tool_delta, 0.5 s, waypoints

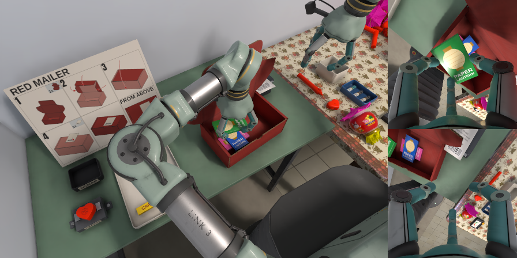R 317 455 522, -20 98 6, 86 15 49, 74, tips 0 -45 146, 39 23 146, -39 23 146. L 71 569 377, 0 100 -1, -29 0 96, 61, tips 0 45 147, 28 -21 145, -28 -21 145. Base. Camera 707, -6 83 55, 100 8 0

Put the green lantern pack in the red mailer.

R500500500500500500501t500500500i500500500m500500500 L470517517499500467485t500485497i494509498m507509497 B500500500
